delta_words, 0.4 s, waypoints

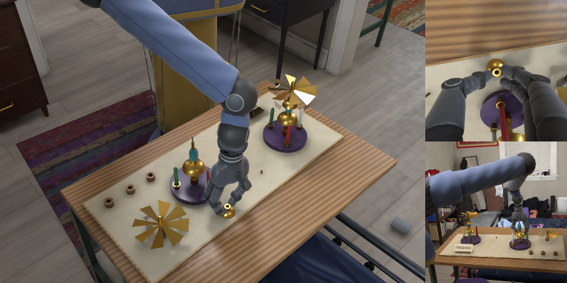R 41 958 751, -4 100 -4, -87 -5 -49, 15, tips 0 -19 175, 15 19 177, -15 19 177. Base. Camera 1800, 0 69 72, 100 0 0

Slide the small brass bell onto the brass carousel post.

R right 0 open 1t500497502i500501501m500493501 B500500500
